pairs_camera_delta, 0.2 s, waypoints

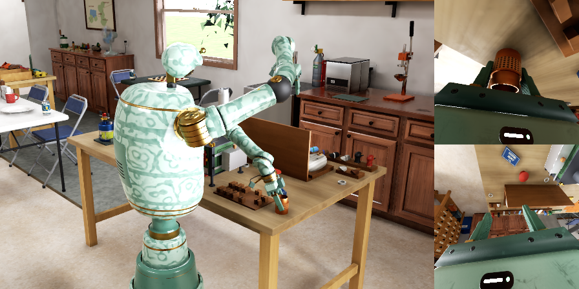R 300 -227 1889, 21 75 63, -87 -16 47, 66. L 277 257 1921, 41 90 17, 27 -30 92, 55. Base. Camera 872, 0 -95 -31

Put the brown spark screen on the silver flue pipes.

R: position x=+0 y=+0 z=+0 | L: position x=+0 y=-1 z=+0 rotation rx=+0.0 ry=+0.0 rz=-0.1 grip=-10 | base forward=+0 left=+0 turn_left=+0.0
